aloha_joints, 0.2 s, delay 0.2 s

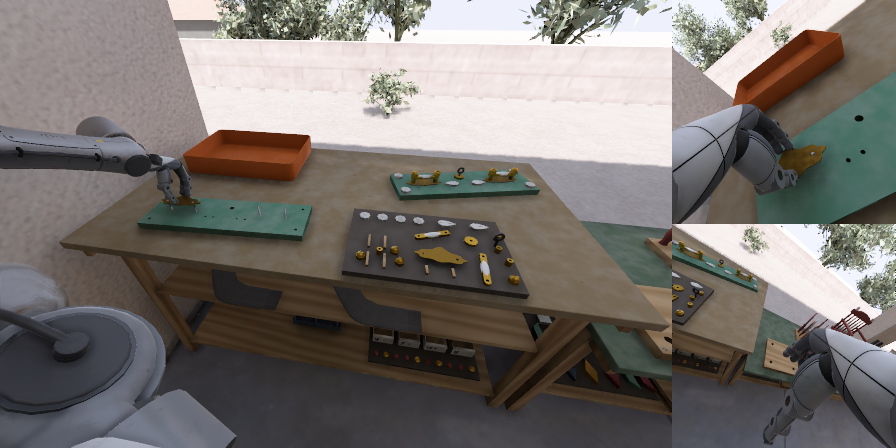R joints 15 136 -14 127 109 -36 36, 501 -450 255, 0 0 -100, 100 0 0, 104, tips 9 -10 133, 25 112 135, 7 113 135, -11 113 131. L joints 65 115 -93 100 87 -28 33, 473 753 67, 1 -1 -100, -91 -40 0, 31, tips 15 -26 134, 26 -71 135, 7 -75 134, -11 -46 60. Torso joints 573. Base. Head 29 39. Camera 128 43 483, 68 38 -63, 49 -87 0
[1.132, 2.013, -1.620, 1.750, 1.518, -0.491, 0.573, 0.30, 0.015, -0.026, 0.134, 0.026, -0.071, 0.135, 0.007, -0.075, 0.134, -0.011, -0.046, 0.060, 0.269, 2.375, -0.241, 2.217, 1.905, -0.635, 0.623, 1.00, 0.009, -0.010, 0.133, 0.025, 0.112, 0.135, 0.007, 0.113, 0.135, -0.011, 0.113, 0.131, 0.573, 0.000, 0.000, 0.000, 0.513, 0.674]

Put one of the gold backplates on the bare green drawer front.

[1.116, 2.003, -1.632, 1.749, 1.494, -0.464, 0.598, 0.15, 0.016, -0.040, 0.131, 0.025, -0.062, 0.133, 0.007, -0.070, 0.132, -0.011, -0.046, 0.060, 0.270, 2.375, -0.241, 2.217, 1.905, -0.635, 0.623, 1.00, 0.009, -0.010, 0.133, 0.025, 0.112, 0.135, 0.007, 0.113, 0.135, -0.011, 0.113, 0.131, 0.573, 0.000, 0.000, 0.000, 0.511, 0.675]
